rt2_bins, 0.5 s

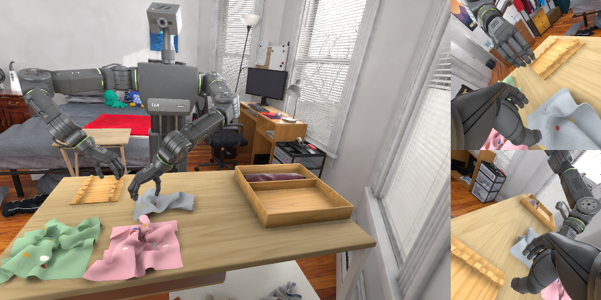R 475 -206 103, 0 7 -100, 7 100 7, 44, tips 13 11 104, 18 67 105, 3 67 105, -11 68 102, -23 69 92. L 556 -86 71, 0 0 -100, 0 100 0, 50, tips 13 -8 104, 18 -71 105, 3 -71 105, -11 -71 102, -23 -73 92. Base. Camera 1227 -29 499, -89 26 -37, 25 96 8

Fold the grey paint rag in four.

0 128 131 128 128 128 128 111 128 126 128 128 130 128 128 130 128 128 130 128 128 130 128 133 130 130 128 128 128 96 128 128 128 128 128 128 128 127 128 128 128 128 128 128 128 128 128 128
